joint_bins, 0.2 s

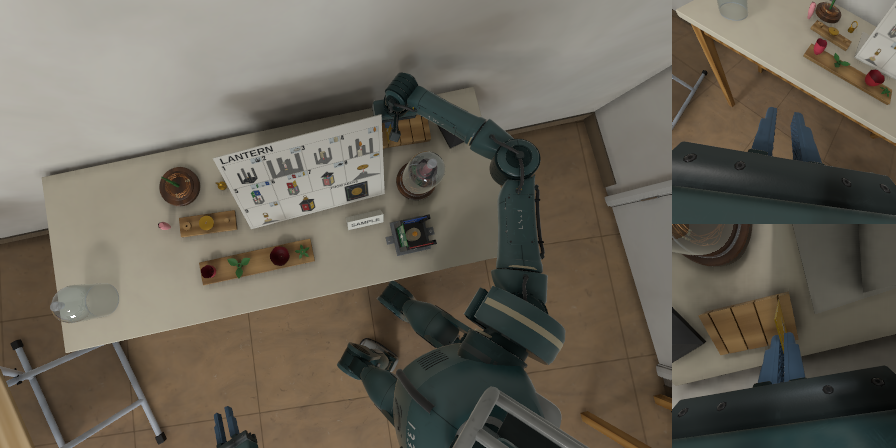R joints 82 64 -95 61 -87 78 -136, 491 -542 861, 0 -1 -100, 74 67 -1, 3. L joints 62 98 -81 129 -112 24 18, 428 333 948, 69 -33 -64, -41 -91 2, 19. Torso joints 382. Base. Camera 397 -114 1922, 6 -9 -99, -84 -55 0

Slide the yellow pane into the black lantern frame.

128 128 128 128 128 128 128 1 128 128 128 128 128 128 128 45 128 128 128 128
